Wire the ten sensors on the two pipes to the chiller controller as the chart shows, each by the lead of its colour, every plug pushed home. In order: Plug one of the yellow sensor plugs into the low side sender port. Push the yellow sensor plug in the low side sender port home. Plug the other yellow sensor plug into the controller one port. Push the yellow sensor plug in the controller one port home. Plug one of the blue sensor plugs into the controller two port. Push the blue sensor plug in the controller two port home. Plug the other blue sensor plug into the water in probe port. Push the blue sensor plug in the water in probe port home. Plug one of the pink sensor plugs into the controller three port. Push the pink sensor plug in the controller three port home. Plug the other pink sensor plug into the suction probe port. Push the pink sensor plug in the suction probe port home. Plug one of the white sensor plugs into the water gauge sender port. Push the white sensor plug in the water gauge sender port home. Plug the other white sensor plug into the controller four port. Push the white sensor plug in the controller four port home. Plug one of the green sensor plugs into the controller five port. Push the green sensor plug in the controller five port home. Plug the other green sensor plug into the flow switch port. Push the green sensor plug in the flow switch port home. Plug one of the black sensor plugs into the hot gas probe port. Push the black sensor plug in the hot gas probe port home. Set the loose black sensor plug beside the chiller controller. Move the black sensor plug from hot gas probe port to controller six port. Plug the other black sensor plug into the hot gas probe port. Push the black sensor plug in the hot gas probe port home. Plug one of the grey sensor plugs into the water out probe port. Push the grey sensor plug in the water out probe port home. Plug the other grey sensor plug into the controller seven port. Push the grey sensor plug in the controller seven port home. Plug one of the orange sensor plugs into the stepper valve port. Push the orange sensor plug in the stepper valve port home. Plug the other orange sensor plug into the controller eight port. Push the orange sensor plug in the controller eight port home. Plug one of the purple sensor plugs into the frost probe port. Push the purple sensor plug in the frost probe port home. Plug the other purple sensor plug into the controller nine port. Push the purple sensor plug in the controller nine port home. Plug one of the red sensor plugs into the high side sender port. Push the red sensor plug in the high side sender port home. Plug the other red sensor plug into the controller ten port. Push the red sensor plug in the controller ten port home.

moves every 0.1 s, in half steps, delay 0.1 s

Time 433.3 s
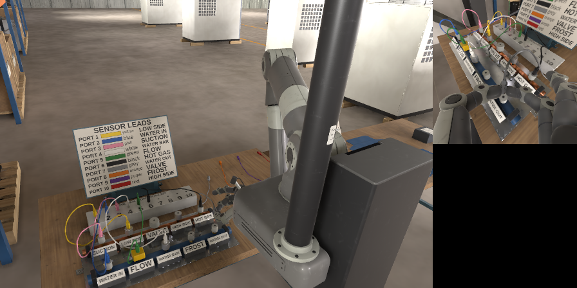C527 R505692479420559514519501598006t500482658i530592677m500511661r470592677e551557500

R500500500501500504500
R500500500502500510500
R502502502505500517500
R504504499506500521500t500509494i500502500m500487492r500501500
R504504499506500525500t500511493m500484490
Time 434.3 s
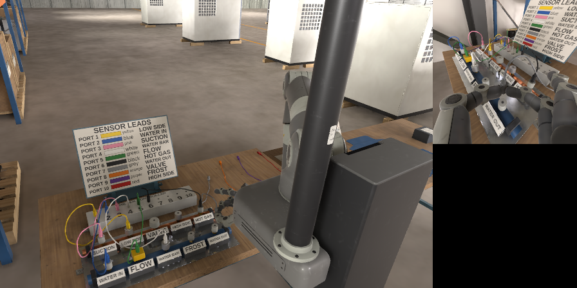C527 R505692479408535517518499598006t500482658i530595676m500512661r470595676e571576505

R500500500t500508495i500497501m500488493r500496501
Rr500498501
Ri500501500r500501500
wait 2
R500506500
R500512500500500498500
R502522500499500496500
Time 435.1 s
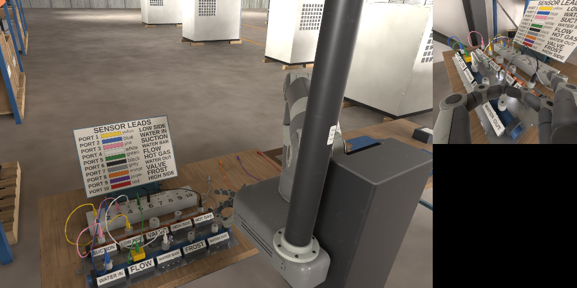C527 R505693479408536517518499598006t500482658i530594677m500512661r470593677e571577505

R502528500497500496500i500500499r500501499
R502530500497500496500
R502526498499500496500
R500520498
R498514500
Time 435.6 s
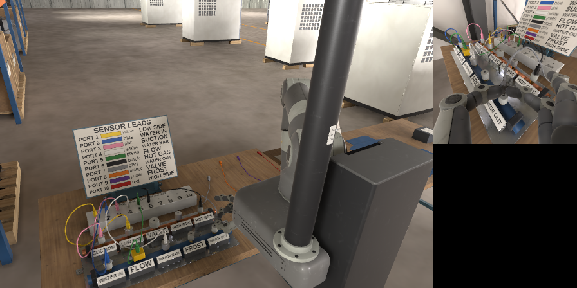C527 R506700479409538517518500598006t500482658i530594676m500512661r470594676e570582506

R496510501
R496508501
R498508500
R500508500
R500510502
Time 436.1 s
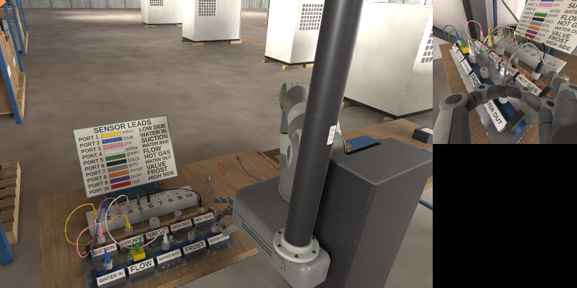C527 R505703479409538517518500598006t500482658i530594676m500512661r470594676e569586506

R502510500t500509494i500501500m500486492
R502510500t500511493m500484490
R500508500t500512492m500481488
Rt500514491m500478486
Rt500515490m500476484
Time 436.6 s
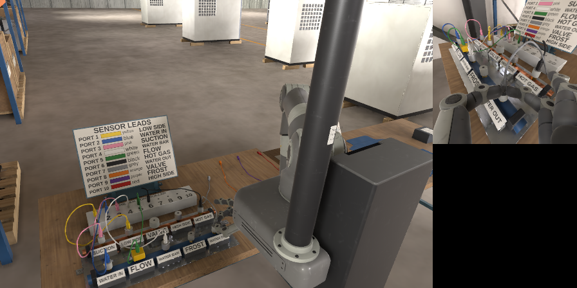C527 R505705479409538517518500598006t500483658i530595676m500512661r470594676e570587506

Rt500517489m500474482
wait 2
R500504500
R500506500
R500508500
hold
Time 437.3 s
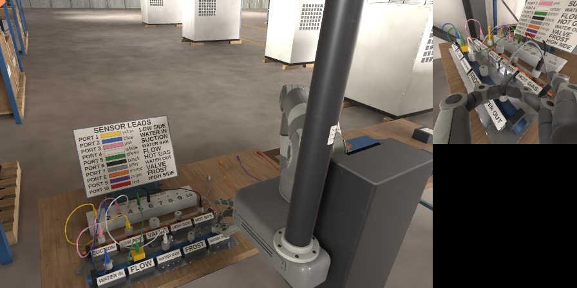C527 R505705479409538517518500598006t500483658i530595676m500512661r470594676e570587506

R500508500
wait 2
Rt500509495m500486492
Rt500501500m500499500
Rt500498500m500501500
Rt500497500m500503500
Rt500495500m500505500
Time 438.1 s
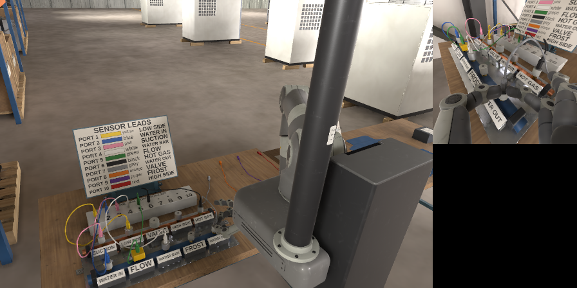C527 R505706479409539517518500598007t500482658i530595676m500512661r470594676e570588506

Rt500495500i500508496m500508500r500509496
Rt500498500i500517491m500506499r500519490
Ri500517491r500520489
Ri500516490m500501499r500517488
Ri500514489r500513490
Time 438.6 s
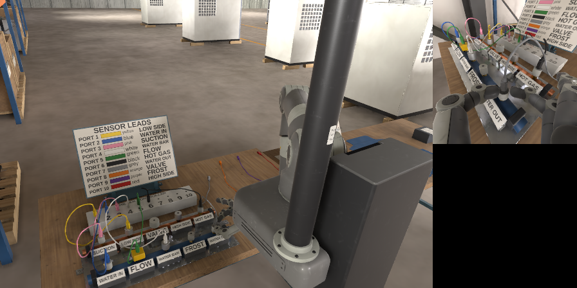C527 R505706479409538517518500598018t500478658i530611668m500520660r470613667e570588506

Ri500511491r500509492
Rr500506495
Ri500504497
Rr500502499
R498498500i500501499
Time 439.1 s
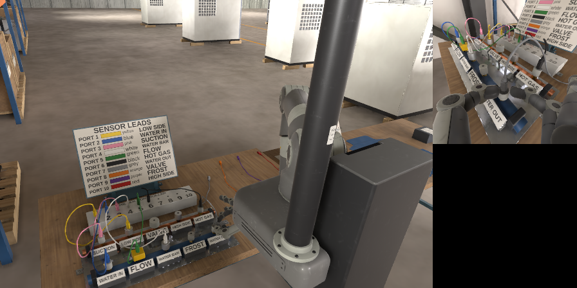C527 R505706479409538517518500598018t500478658i530625657m500520660r470624657e570588506

R494496499499500496500
R492492499499500494500
R488488500499500492500i500503497
R488488500499500492500
R490490502499500492500
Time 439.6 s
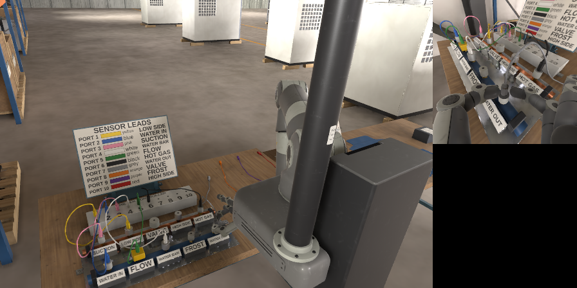C527 R503704479411543517518500598018t500478658i530622659m500520660r470625657e564582506

R494494501
hold
Ri500503497
hold
hold
hold
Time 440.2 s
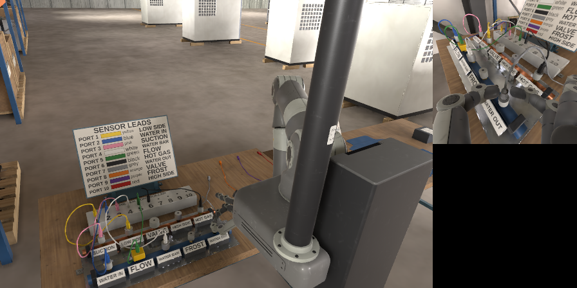C527 R502703480412545516518500598018t500478658i530622659m500520660r470625657e562580506

Rt500505500i500502498m500495500
hold
Rm500495500
Rt500499500i500503497m500495500
Rt500504497i500502498m500491495r500498502
Rt500510493i500498501m500482488r500495505
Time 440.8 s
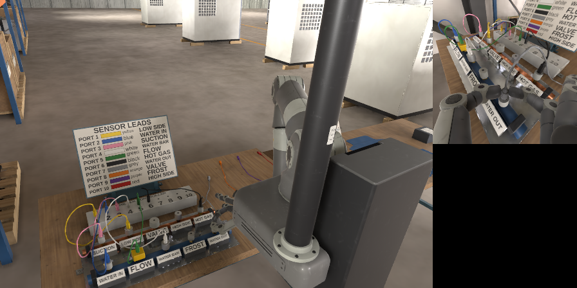C527 R502703480412545516518500598011t500482658i530621660m500516661r470625657e562580506

Rt500516490i500495504m500476483r500492506
R500500498i500493505m500477485r500492507
R500500498t500515492i500495504m500477486r500492506
R500504500i500497502r500492506
R498508500i500499500r500492505
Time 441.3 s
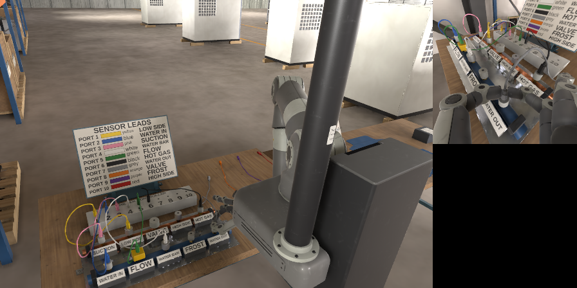C527 R502703480412545516518500598007t500483656i530610669m500513658r470616665e562580506

R498514500i500499501m500476486r500492505
R498520500i500496502r500492505
R500520500i500494503m500476486r500492505
R500516500i500496502r500493504
Ri500495503r500496502
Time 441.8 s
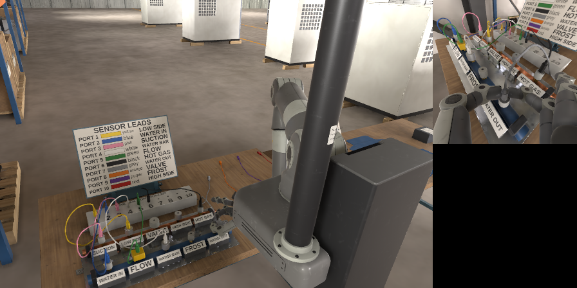C527 R501705479412545516518500598006t500484656i530605672m500513658r470603673e561582506

Ri500494503
Ri500495502r500498500
hold
R502510500i500497501r500497501
R502504500i500497501r500497501
